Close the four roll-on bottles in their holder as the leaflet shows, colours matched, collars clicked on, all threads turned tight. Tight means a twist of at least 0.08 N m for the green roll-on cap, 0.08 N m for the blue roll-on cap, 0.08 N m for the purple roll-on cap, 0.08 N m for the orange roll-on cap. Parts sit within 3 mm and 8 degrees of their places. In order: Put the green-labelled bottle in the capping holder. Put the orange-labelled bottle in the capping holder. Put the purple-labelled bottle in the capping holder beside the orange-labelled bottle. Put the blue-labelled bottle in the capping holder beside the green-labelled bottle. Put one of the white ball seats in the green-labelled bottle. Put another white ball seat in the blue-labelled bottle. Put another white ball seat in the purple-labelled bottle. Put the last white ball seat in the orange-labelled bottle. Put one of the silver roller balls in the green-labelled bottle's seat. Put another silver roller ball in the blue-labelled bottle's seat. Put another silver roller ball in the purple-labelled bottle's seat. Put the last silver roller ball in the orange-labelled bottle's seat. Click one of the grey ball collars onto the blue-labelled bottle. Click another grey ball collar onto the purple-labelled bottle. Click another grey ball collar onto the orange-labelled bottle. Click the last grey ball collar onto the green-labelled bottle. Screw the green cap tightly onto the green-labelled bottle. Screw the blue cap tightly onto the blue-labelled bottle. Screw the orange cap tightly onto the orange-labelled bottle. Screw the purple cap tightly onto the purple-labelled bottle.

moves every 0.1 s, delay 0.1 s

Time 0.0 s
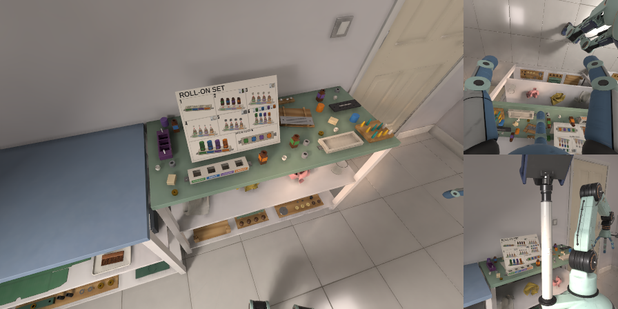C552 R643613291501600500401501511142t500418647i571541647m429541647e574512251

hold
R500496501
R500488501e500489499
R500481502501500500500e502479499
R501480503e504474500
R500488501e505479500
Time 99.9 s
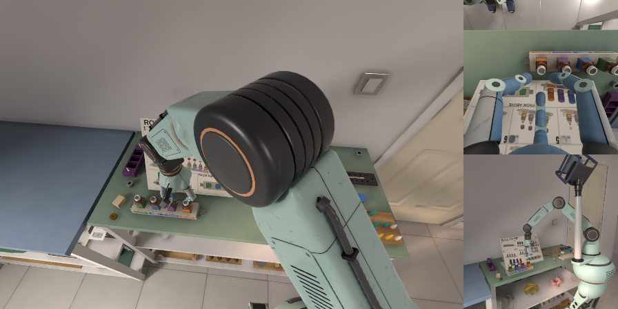C552 R459654330501600500419500559036t500474647i523513647m477513647e508537284

Rt500454501i541524500m459524500
Rt500461497i537522496m463522496
Rt500475495
Rt500487496
hold
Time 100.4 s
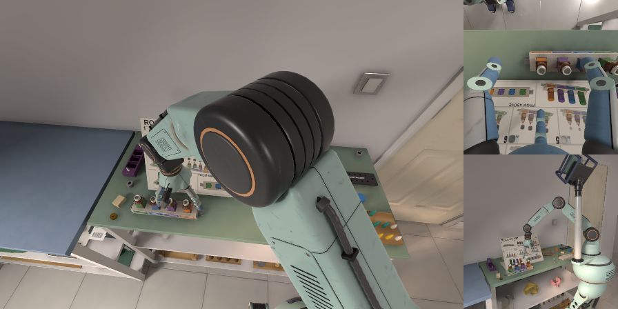C552 R459654330501600500419500559142t500421648i569540648m431540648e508537284

hold
hold
R506490500t500513500i490494500m510494500
R513481500
R524485500500503500500t500512500m509494500
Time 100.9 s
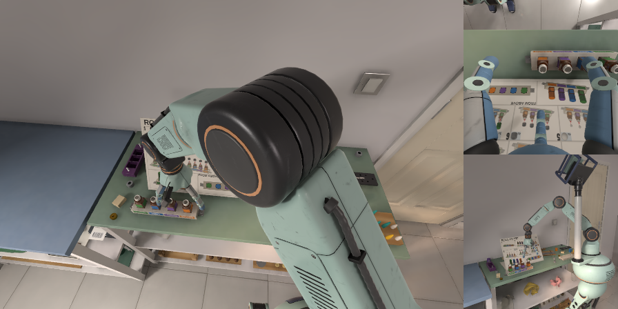C552 R460653330501600500419500559142t500419647i569540647m431540647e510536283

R533494501500505500500t500507499i492495499m508495499
R536500502500506500500t500506499i491495499m509495499
R536503502501507500500t500505500i491495500m509495500
R536504501501507500500t500506500i490494500m510494500
R536505501500507500500t500507500i490494500m511494500
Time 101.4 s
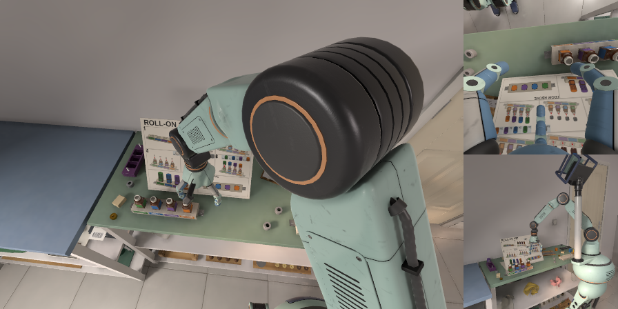C552 R479650331500600501426499567107t500436646i552530647m448530647e520529281

R535505502500507500500t500508500i490494500m510494500
R535505501500506500500t500508500i490494499m510494498
R536504501501506500500t500508500i490494495m510494494
R535504501501507500500t500508500i490494491m510494490
R535505501500507500500t500508500i488493487m511493488
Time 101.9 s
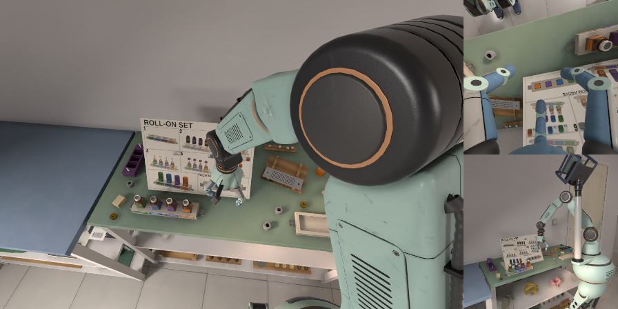C552 R499652332499600502435498576075t500448646i537521644m464521643e529525282

R535505502500506500500t500512495i490494490m510494491
R536505502500507500500t500512492i490494494m510494495
R536505501500507500500t500512489i491495498m509495498
R536505501501507500500t500513490i491495499m505497499
R535504502501506500500i496497500m505498500
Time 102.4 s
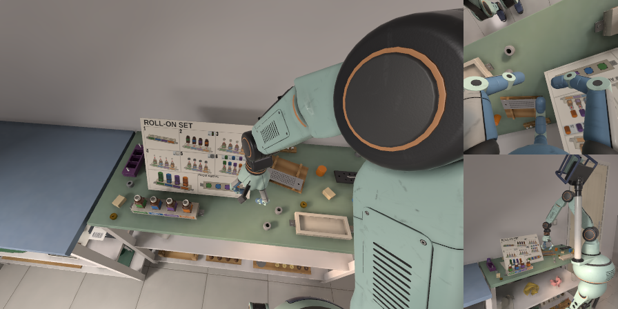C552 R518655333498600502445497583040t500465637i521512633m479512633e538523283

R535505504500506500500t500507497i496498500m504498500
R533506508500507500500t500505499m504498500
R532507513500507500500t500505500i498499500
R528507518501506500500t500505500
R524507524501507500500t500503499i499499499
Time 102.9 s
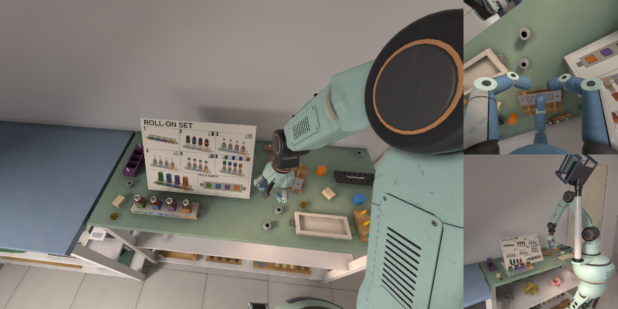C552 R537658338497600503456496590025t500476633i516510633m484510632e547524286

R520508528500507500500t500503499i496498498m503498498
R515508532500506500500t500501500i499499500m501499500
R511507534501506500500t500502499i497498498m503498498
R509507534501507500500t500501500i500500501m500500501
R508507534501507501500t500502501i502501501m499501501
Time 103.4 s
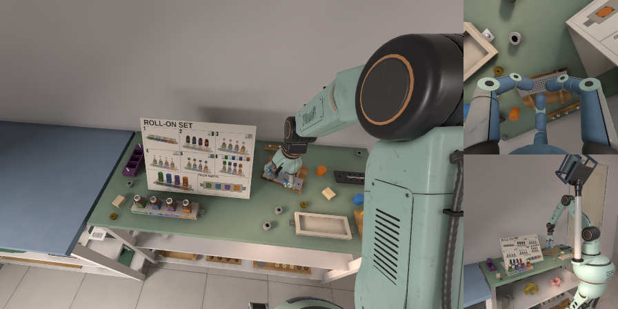C552 R546662355497600504468496595019t500480632i514508631m486508631e552532296

R508507534501507501500
R509507534501507500500m498501501
R508507534501506500500
R508507535501506501500
R508507535501507501500
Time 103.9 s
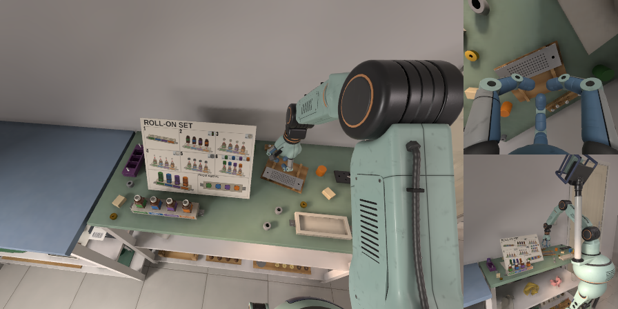C552 R550666374496600504480495598021t500481633i516509632m484509633e554543306

R509507534501507500500
R508507534501506500500
R507507534501506501500
R508507535501507501500
R508506535501507501500
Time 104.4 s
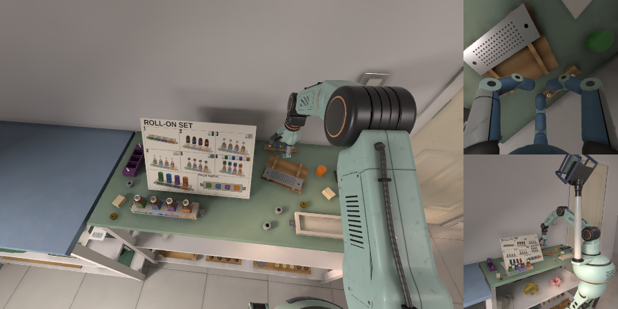C552 R555670393495600505493494600021t500481633i516509632m484509633e556558315

R507507535501507501500
R507510534501506500500
R505515526501504500500
R503518517
R501511509
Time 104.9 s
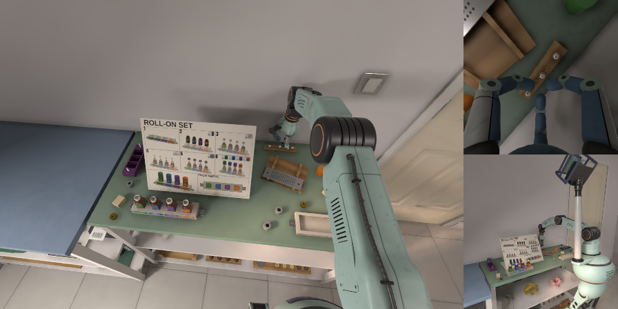C552 R558676409495600506503494600021t500481633i516509632m484509633e558582323

hold
hold
hold
R499507499
R498514498
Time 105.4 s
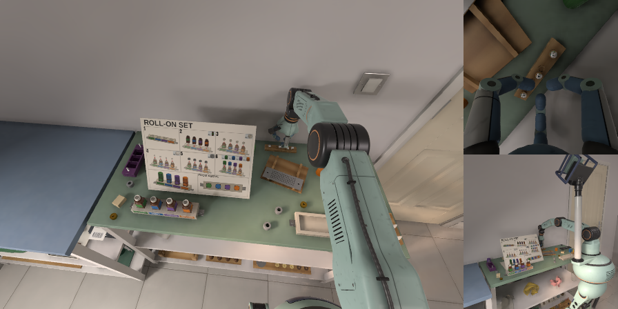C552 R558678411495600507503493600021t500481633i516509632m484509633e558587324

R498517499
R499516500
R499516499
R500512500
R500507500
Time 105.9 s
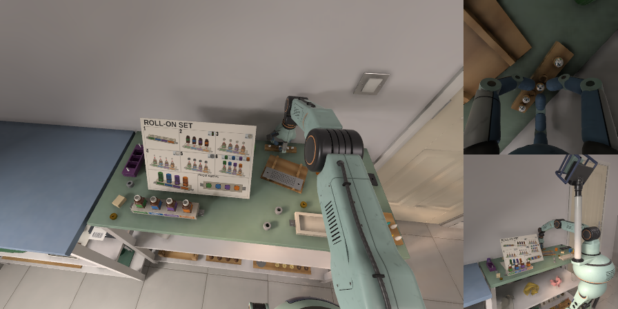C552 R558687410495600507503494600021t500481633i516509632m484509633e558592325

hold
R500501500t500505500i496498500m505498500
hold
Rt500505500m505497500
Rt500505500i496498501m505497500
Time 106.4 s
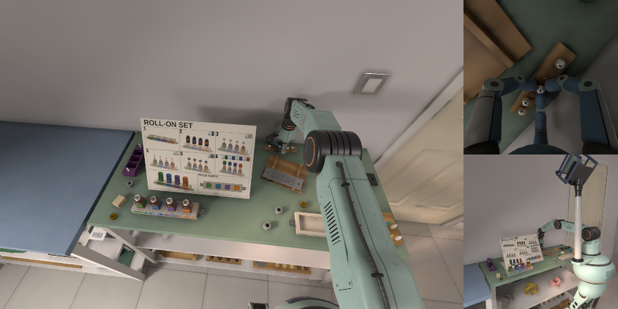C552 R558688410495600507503493600014t500485633i513508632m487508633e558593325

Ri496498501m505497500
Rt500500499i499500500m501499499
Rt500501498i498499498m503498497
R500499500m503498496
R500494500
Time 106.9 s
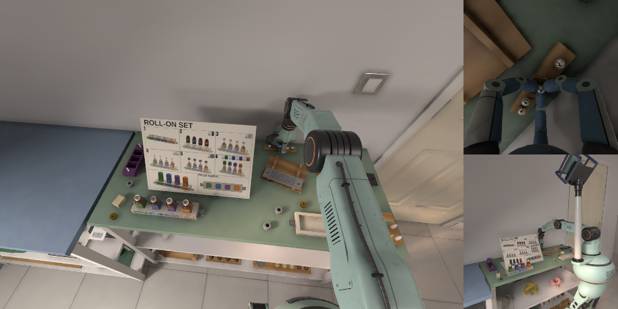C552 R558688410495600507503493600011t500487633i512507632m489506633e558593325

R500489500t500501499m502499498
R500487500
R500487500
R500488500
R500493500
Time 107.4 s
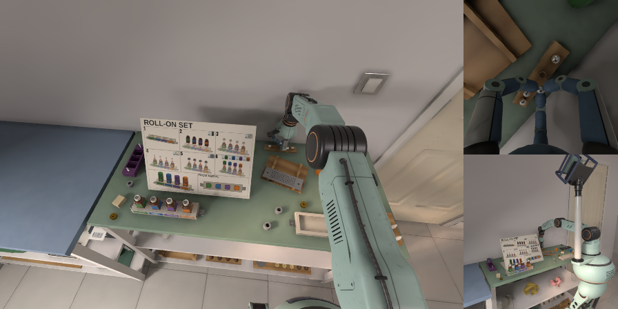C552 R558682410495600507503493600011t500486632i512507632m489506632e558589324

R500497500
hold
hold
R499488494
R498477485
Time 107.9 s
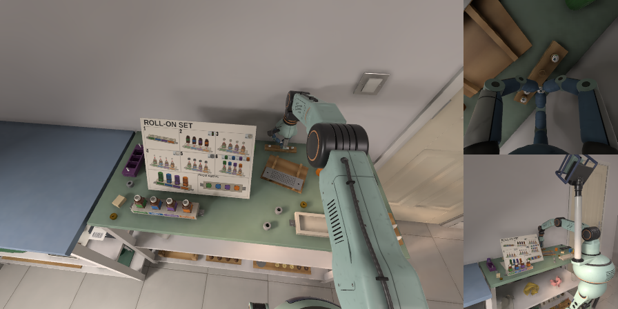C552 R558680409495600507503494600011t500486632i512507632m489506632e558587324

R495478468499497500500
R492487454499493499500
R491491448500492499500
R489493447499492499500
R487494448498492499500
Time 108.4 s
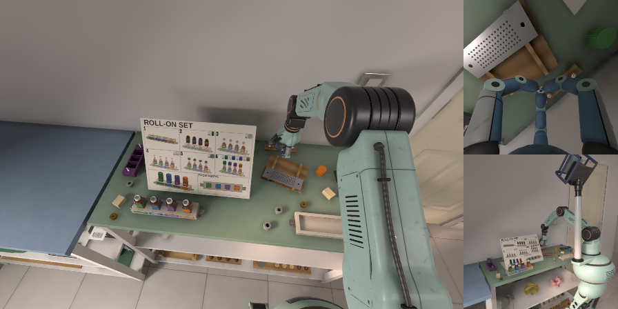C552 R554671388496600507494493600011t500486632i512507632m489506632e556559316

R484494449499492499500
R482494450499492499500
R481493450498492500500
R479492450498492500500
R478492451499492499500
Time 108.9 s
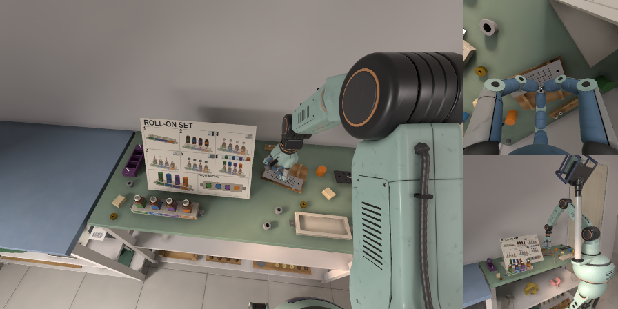C552 R545668360496600506479494597011t500486632i512507632m489506632e552539303

R475492454499492499500
R471493458499492499500
R463494466499492499500
R456494475498492500500
R451495485498492500500
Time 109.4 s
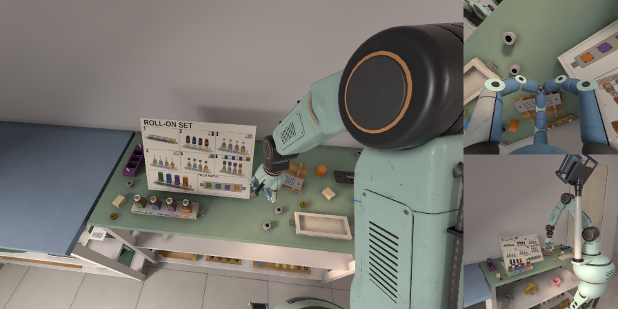C552 R528664338497600505464495593011t500486632i512507632m489506632e543528291

R448497493499493500500
R447498499499492500500
R447498501499492500500
R446498501499492500500i498498498m501499500
R447498501500492500500
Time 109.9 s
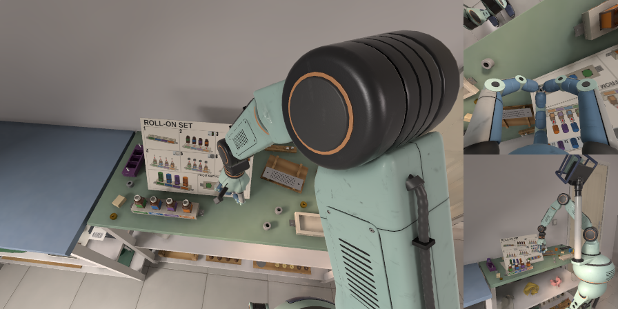C552 R499662335498600503450497587011t500486632i512507632m489506632e529529288

R447498501500492500500
R446498501499492500500
R447498501499492500500
R447498501500492500500
R446498501500492500500
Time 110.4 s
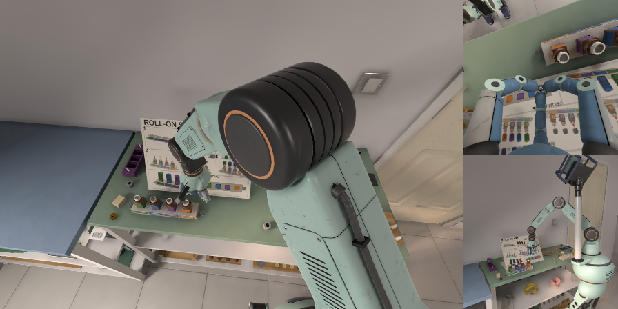C552 R469660335499600502437498578011t500486632i512506631m489506633e514537288

R447498501500493501500
R446498501500492501500
R447498501500492500500
R447498501499492500500
R447498501499492500500
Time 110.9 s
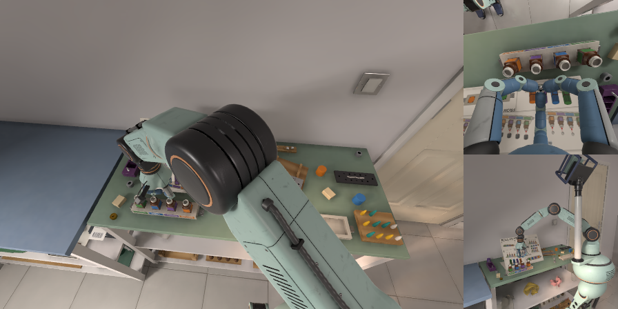C552 R439659335500600501426500568011t500486632i512506631m489506633e498549287

R448501501500492500500
R451505501500493501500
R465512501500496501500
R480517501
R492511501
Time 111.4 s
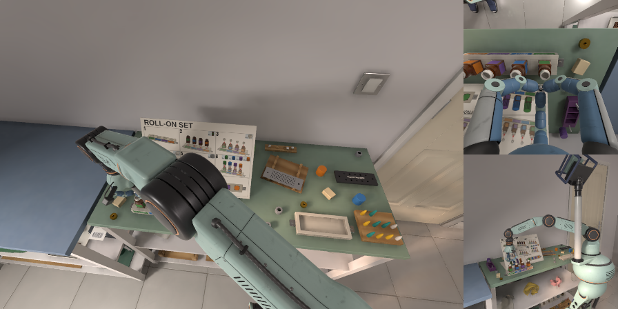C552 R416662335501600499419501559011t500486632i512506631m489506633e484573287

R498504500
hold
hold
R499503500
R499507499i498499499m502499498
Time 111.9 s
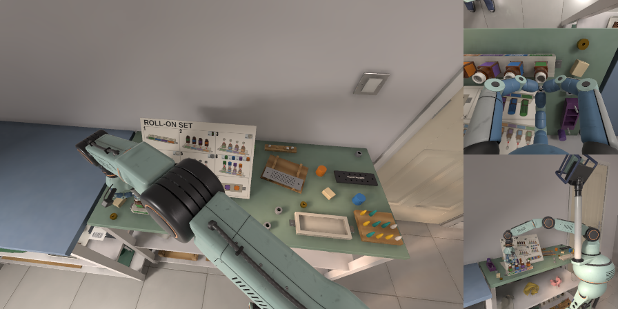C552 R414665335500600500419500559011t500486632i512506631m489506633e482576287

R500509499
R500509499
R500508500
R500506500i499499499m501499499
R500503500t500501500m501500500
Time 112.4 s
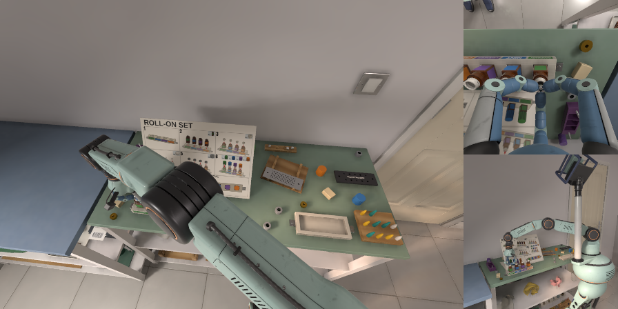C552 R414669334500600500419500559010t500486632i512506632m489506632e481579287

Rt500499500i501501500m499501500
Rt500496500i503502500m497502500
Rt500496500i504502500m496502500
Ri503501500m496502500
Rt500498500
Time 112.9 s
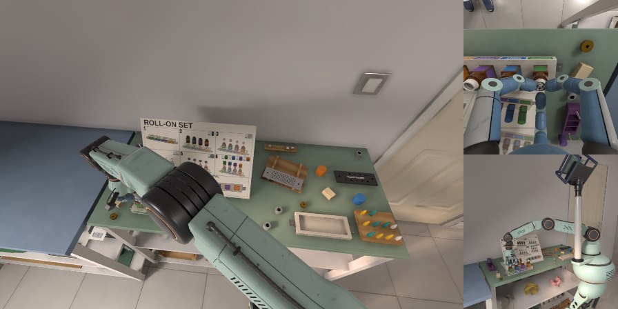C552 R414670334500600500419500559017t500483633i515508632m486508632e481579287

Ri501501501
hold
hold
R507489500
R516479500500499500500
R532481500501497500500
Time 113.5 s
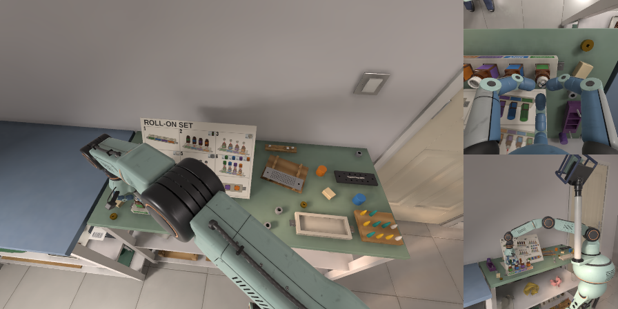C552 R415668334500600500419500559021t500481632i516509632m484509632e483576287

R546490500501495500500
R553495499500495500500
R554498499500494499500
R553500499500494499500
R553501499500494499500
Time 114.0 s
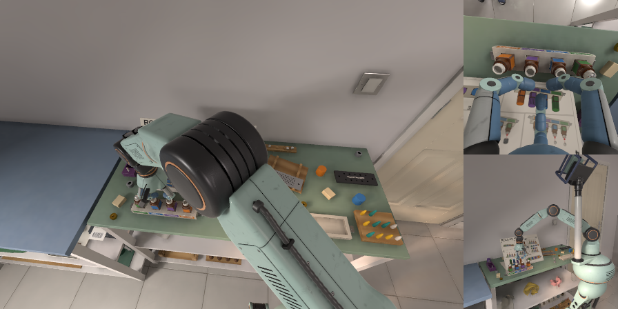C552 R439662334499600502414499552021t500481632i516509632m484509632e496552287

R552500499500494499500
R552500500500494499500
R553500500500494500500
R554501499501494500500
R552500499501495499500
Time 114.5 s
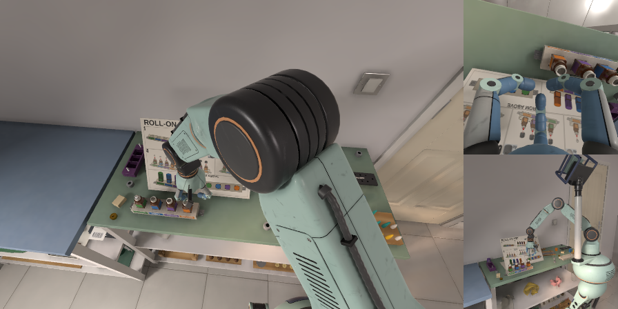C552 R471663334499600503408498540021t500481632i516509632m484509632e511539288

R553500499500495499500
R552501499500494499500
R553501500501494499500
R552500500501494499500
R552500499500494499500
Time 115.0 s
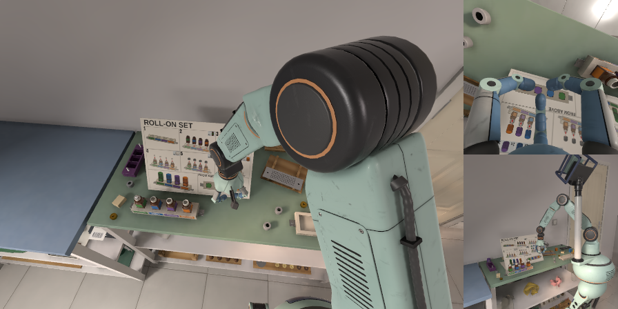C552 R500663334499600504405498530021t500481632i516509632m484509632e526531288

R552500501500494499500
R552501504501494499500
R549501513501495499500
R543500523501495499500
R534500535500494499500
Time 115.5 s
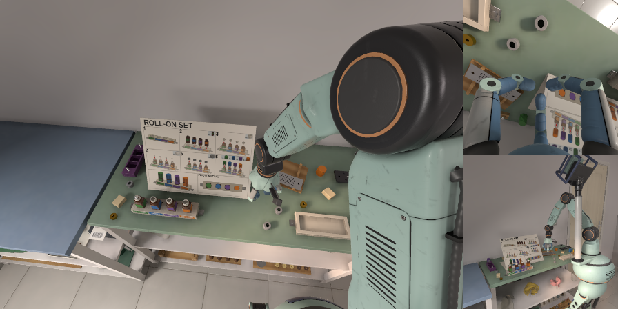C552 R528663339499600505402498519021t500481632i516509632m484509632e541527289

R524501545501494499500
R517501551501494499500
R512501552501494499500
R509503552501494499500
R508505553502494500500
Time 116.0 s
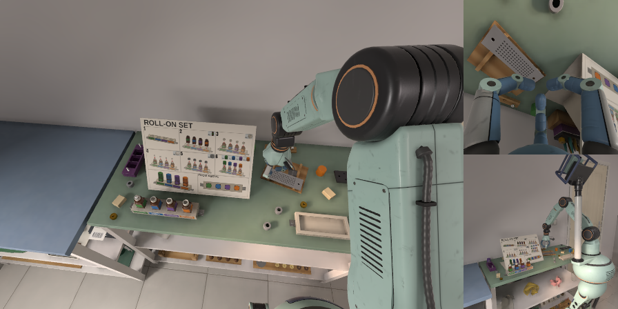C552 R540664364500600506400499507021t500481632i516509632m484509632e547536300

R508507552502495500500
R508508552502495499500
R507511552502494499500
R506513551502494500500
R506515549502494500500
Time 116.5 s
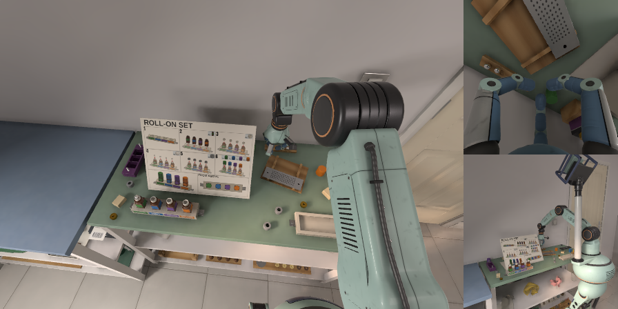C552 R544668393500600507400500496021t500481632i516509632m484509632e549556314

R506517546502495500500
R503519534501497500500
R501519519501498500500
R500513508
R500504502
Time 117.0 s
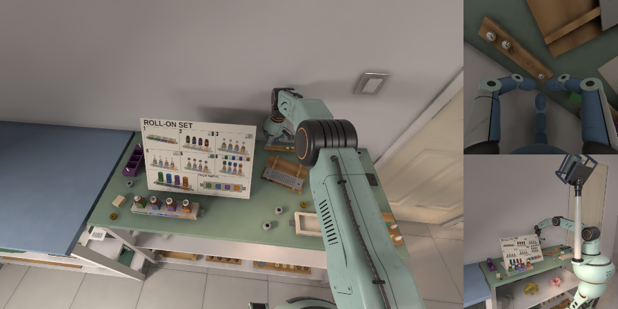C552 R546677410499600508401500489021t500481632i516509632m484509632e550584324

hold
hold
R499507501
R499514501
R499518500
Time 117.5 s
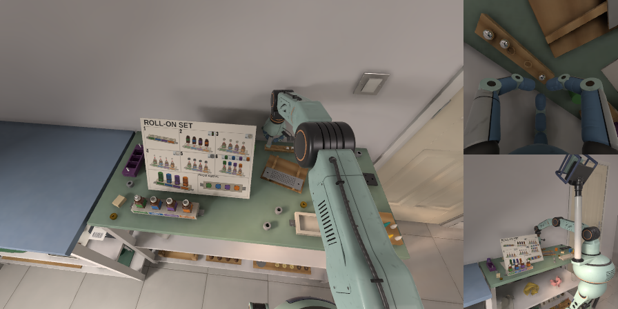C552 R546680411499600508401500489021t500481632i516509632m484509632e550586324

R499517501
R499516500
R499513500
R500506500
R500502500
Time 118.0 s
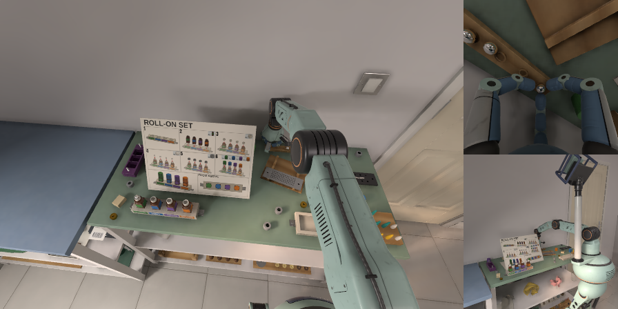C552 R545688411499600508401500489021t500481632i516509632m484509632e550593325

hold
Rt500505500i496498500m504498500
hold
Rt500505500m504498500
Rt500504500i496498500m504498500
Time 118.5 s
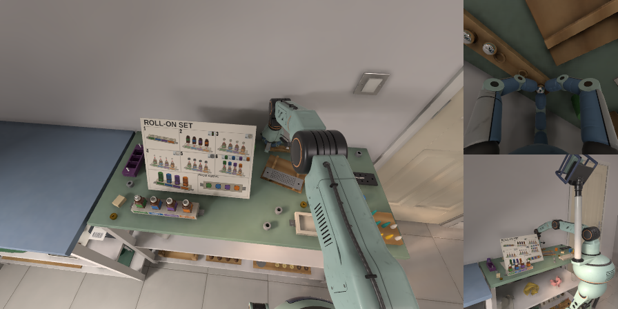C552 R545688411499600509401500489014t500485633i513508632m487507632e550593325

Rt500499500i496498500m504498500
Ri501500500m502499500
Rt500502498i498499498m502499498
hold
Rt500503499m502499498
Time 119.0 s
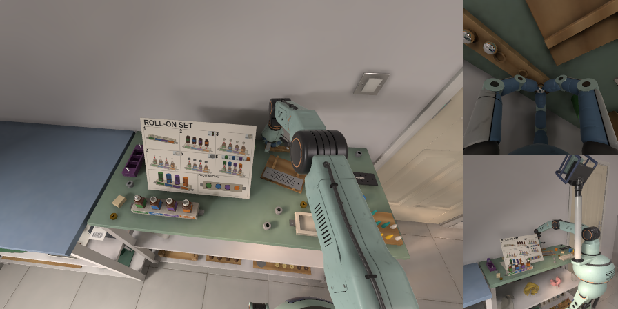C552 R545688411499600509401500489012t500485633i512507632m489506633e550593325

R500497500i498499499
R500493500
R500490500
R500488500
R500486500
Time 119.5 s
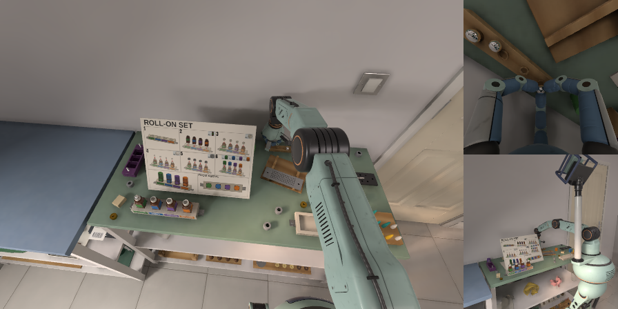C552 R545685411499600509401500489011t500486632i512507632m489506632e550591325

R500487500
R500493500
hold
hold
hold
R500488494
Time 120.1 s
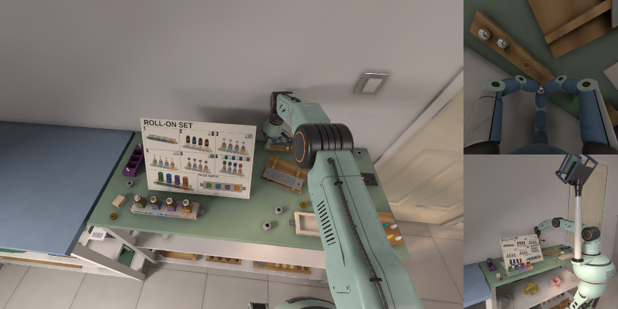C552 R545680411499600509401500489011t500486632i512507632m489506632e550587324

R499477486500501500500
R496475472500503500500
R495481458499505500500
R495485451499506500500
R495489448498506500500
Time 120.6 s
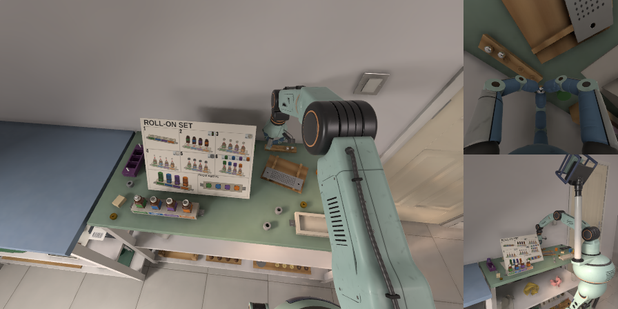C552 R544671400499600509400500493011t500487632i512507632m489506632e550566318

R494490448498507500500
R494491449498507500500
R493491449498506501500
R492492450498506501500
R490494450498506500500
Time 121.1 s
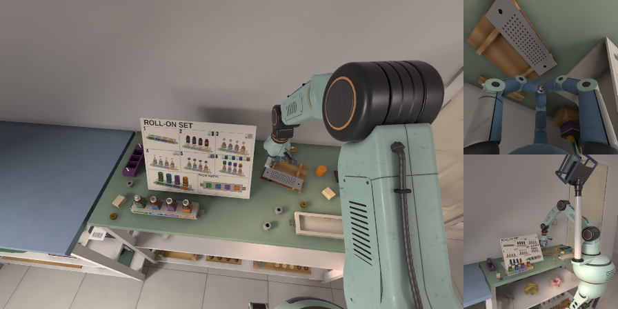C552 R541666371499600508400499506011t500487632i512507632m489506632e548542305

R488495451498506500500
R483497452498507500500i497499499m502500499
R478498454498507500500
R470499462498506500500
R462499471498506500500
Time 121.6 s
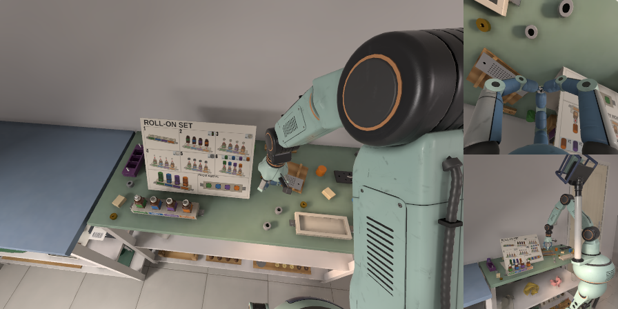C552 R532663344500600506402499518011t500487632i512507632m489507632e544529292

R455498482498506501500
R450498491499506501500
R448498496499506500500
R449498499499506500500
R449497500499507501500
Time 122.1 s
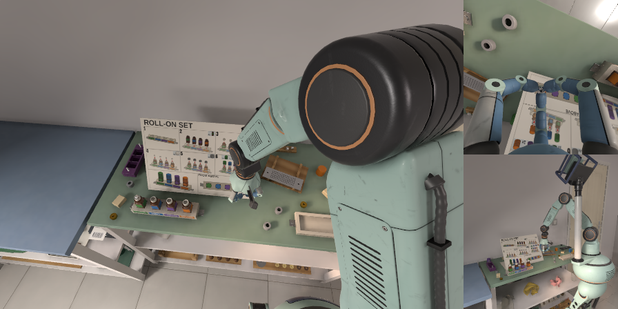C552 R508662334501600504404499530011t500487632i512508632m489507632e531528287

R448497500499507501500
R448498500499506501500
R448498500499506501500
R449497500499506501500
R449497499499506501500
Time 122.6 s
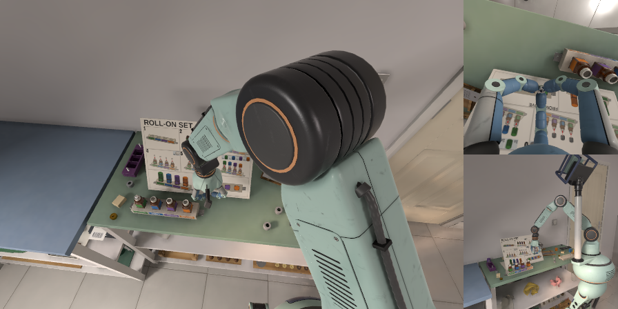C552 R479661334501600503409499541011t500487632i512508632m489507632e517534287

R448498499499506501500
R449498500500506501500
R449498500500506500500
R449498500499506500500
R450501500499506501500
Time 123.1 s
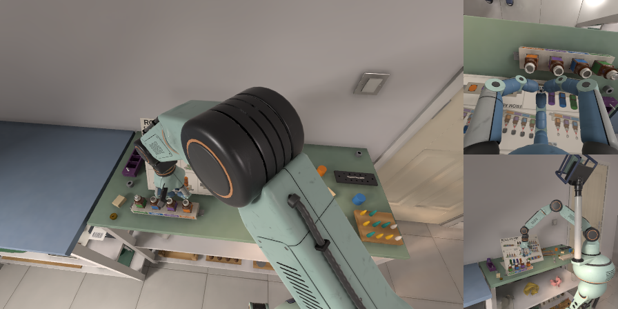C552 R450659333501600501415500552011t500487632i512508632m489507632e502545286

R453505500500506501500
R467512499
R482516499500501501500
R493511501
hold
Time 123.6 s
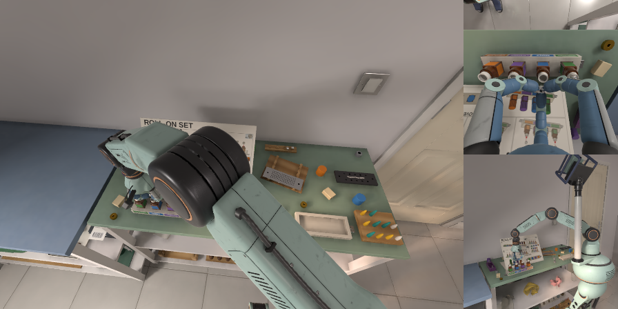C552 R430663333501600500419501559011t500487632i512508632m489507632e491559287

R501500500
hold
R500501500
R500504500
R500507500
